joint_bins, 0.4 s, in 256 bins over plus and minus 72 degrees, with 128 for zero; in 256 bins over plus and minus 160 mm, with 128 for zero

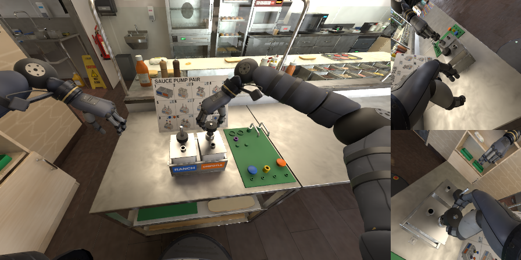R joints 90 29 -81 84 119 -77 -54, 515 -37 209, -1 0 -100, -30 96 0, 42, tips 16 17 124, 23 74 125, 6 74 125, -10 43 56, -22 42 51. L joints 98 76 -85 102 126 -82 -57, 441 322 232, -1 0 -100, -10 100 0, 44, tips 15 -17 124, 23 -76 126, 6 -77 125, -10 -40 66, -21 -39 59. Torso joints 647. Base. Camera 131 5 561, 71 4 -71, 6 -100 0

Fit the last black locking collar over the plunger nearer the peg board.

125 115 127 108 134 104 86 72 128 128 128 128 128 128 128 128 128 128 128 128 128 128 128 128 128 128 128 128 128 128 117 128 128 128 128 128 128 128 128 128 128 128 128 128 128 128 129 128 128 128
